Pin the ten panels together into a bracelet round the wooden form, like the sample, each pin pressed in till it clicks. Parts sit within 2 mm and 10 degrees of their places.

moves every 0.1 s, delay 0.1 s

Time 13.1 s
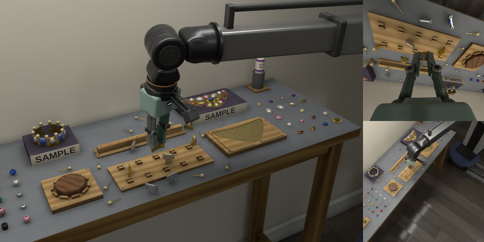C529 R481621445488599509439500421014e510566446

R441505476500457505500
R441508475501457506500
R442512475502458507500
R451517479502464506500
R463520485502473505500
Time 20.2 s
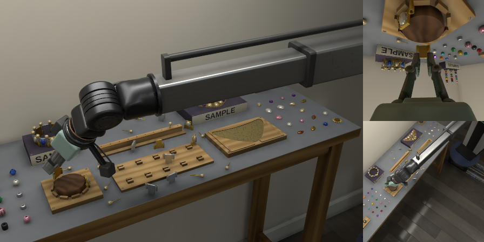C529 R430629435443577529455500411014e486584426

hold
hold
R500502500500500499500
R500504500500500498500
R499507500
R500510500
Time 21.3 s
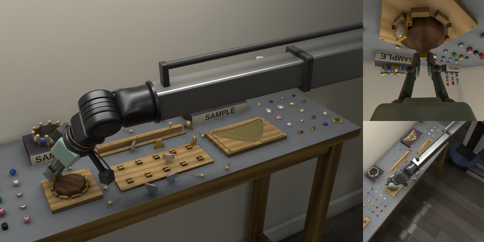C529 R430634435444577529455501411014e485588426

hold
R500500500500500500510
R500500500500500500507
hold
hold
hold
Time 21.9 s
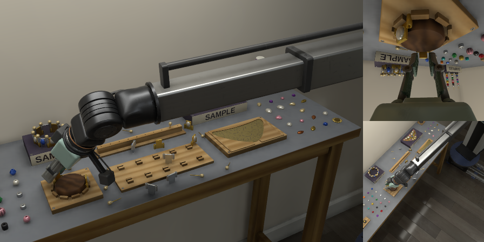C529 R430634435444577529455501411021e485588426

hold
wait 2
R500492500
R504485502498502498500
R519483512490509493500
R536488524480518486503
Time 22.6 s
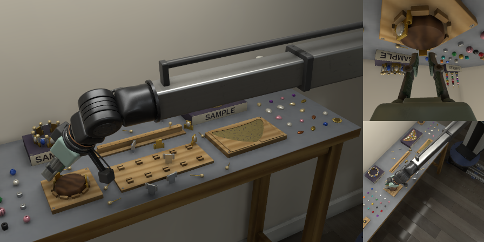C529 R430631435445578529454500411021e485584428

R549493534473524481500
R554496537470526478500
R557499538468525476500
R558500539467525475500
R560501540467524475500
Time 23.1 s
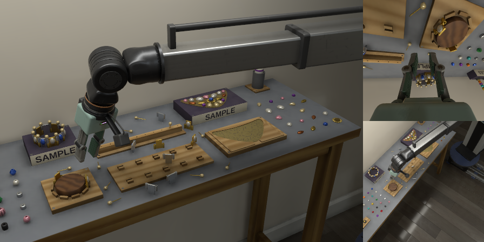C529 R451629449476597507425486435024e489573455

R561502541467522475500
R562504542466520474500
R562505542465518475500
R555506538469515478500
R545506530474511482500
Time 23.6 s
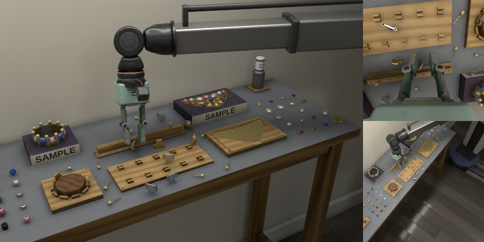C529 R476630466507592462406493467024e499578493

R528505519484507489500
R513503509492503494500
hold
hold
hold
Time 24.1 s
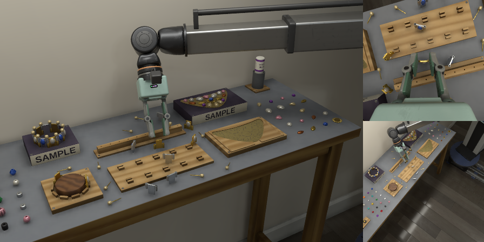C529 R486632472514582445403500475024e502584504

hold
R500504500
R500507500500499500500
R500512500
R500514500
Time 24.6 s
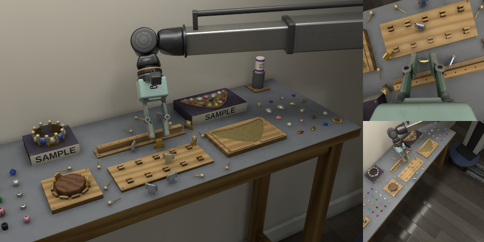C529 R486633473515582445403501475024e502585504

R500511500
hold
hold
R500500500500500500485
hold
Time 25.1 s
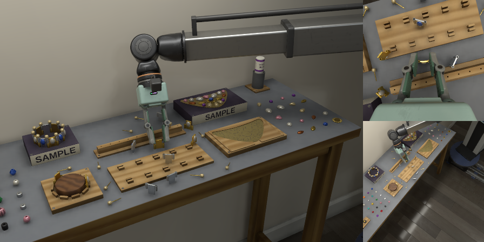C529 R486636473515582445403500474024e502588504

hold
hold
hold
hold
R499492498
R497485493500501500500
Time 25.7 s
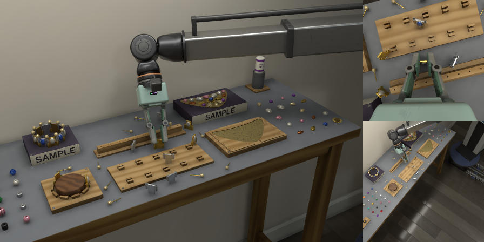C529 R485636473515582445403501474014e502587504

R487483474500505500500
R476486454501509500500
R464491440501512500500
R455492438501514501500
R447493444500516501500
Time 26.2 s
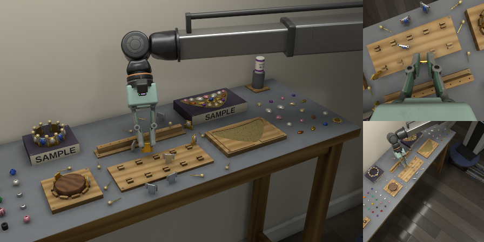C529 R475631455509583445401501486014e495582488

R441494451500517501500
R434495462499517501500
R431496472499516501500
R437499484498514501500
R448501492498511501500
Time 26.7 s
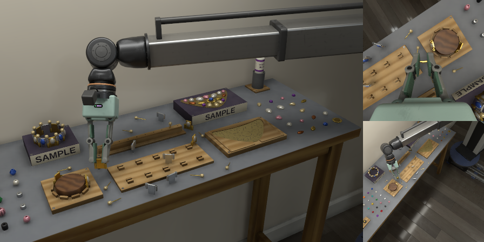C529 R448629439495583444400500509014e476581475

R468502497
hold
R496500500500501500500
hold
hold
hold
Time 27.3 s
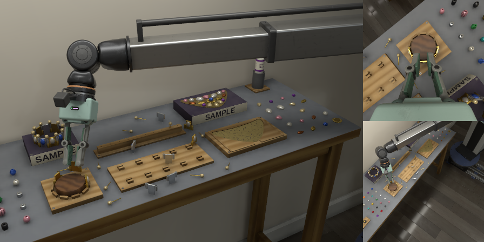C529 R440629439491582443401500515014e470581474

R500501500
R500503500501499500500
R500506500
R500509499
R500511500
R500511500
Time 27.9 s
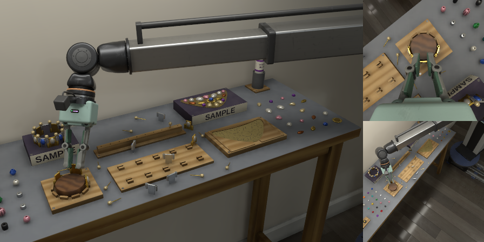C529 R440632438492582444401500514014e470583474

hold
R500504500
hold
hold
R500500500500500500510
R500500500500500500506
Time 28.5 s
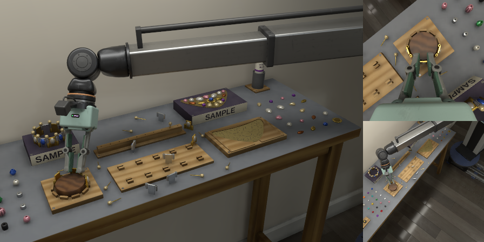C529 R440634439492582444401500514014e470585474

hold
hold
hold
hold
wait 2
R500492500
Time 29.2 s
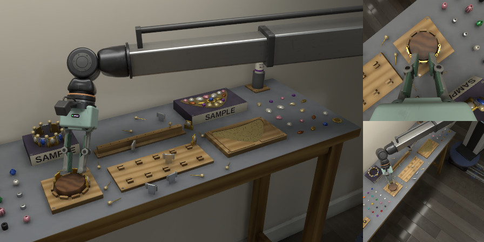C529 R440634439492582444401500514021e470585474

R505485502499501500500
R525483513495502501500
R548488526491504502496
R565494536488506503500
R572497539486507503500
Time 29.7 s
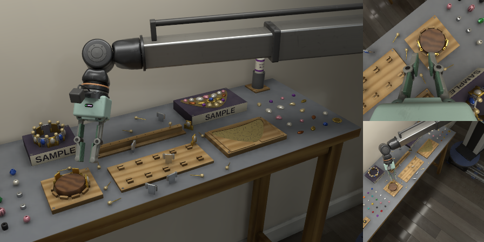C529 R452629445488577438402499518017e484583483

R573499538486508503500
R573501539486509503500
R573502539487509504500
R573502539487510504500
R573502539488510504500
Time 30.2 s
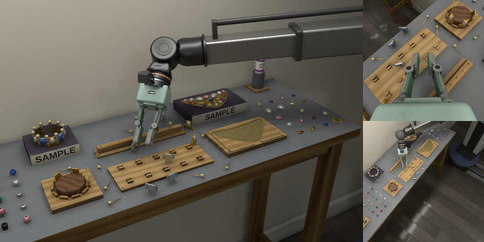C529 R483629462475563426405499531017e523590504

R572503537488510504500
R562504533490509504500
R550505526492507503500
R530504515
R514503507498502500500
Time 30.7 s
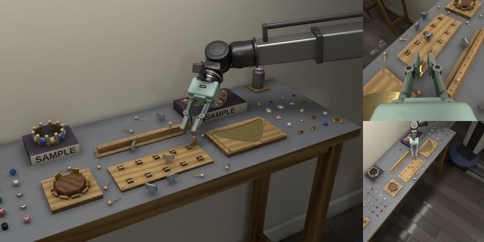C529 R508630475463550422409499542017e554597517

R504501502499501500500
hold
R500500500
hold
R500502500
R500504500
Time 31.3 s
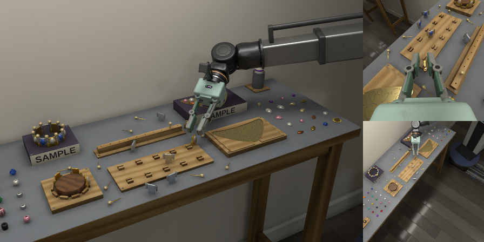C529 R509631475462550422410499543017e555598517

R500509501500501499500
R500513501
R500513500
hold
hold
